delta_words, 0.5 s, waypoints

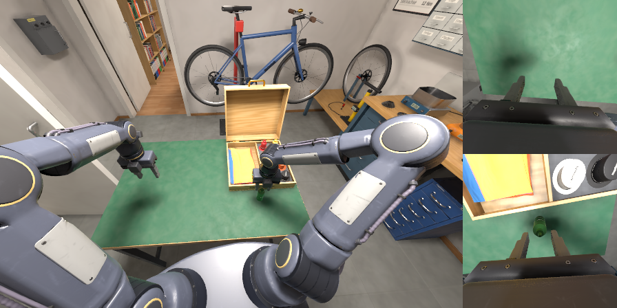R 143 629 357, 0 100 0, 100 0 -3, 43. L -337 524 356, -1 100 0, 100 1 6, 58. Base. Head -12 48. Camera 1597, 0 74 67, 100 0 0

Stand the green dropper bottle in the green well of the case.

R down 49 tipaway 0 L right 0 B500500500
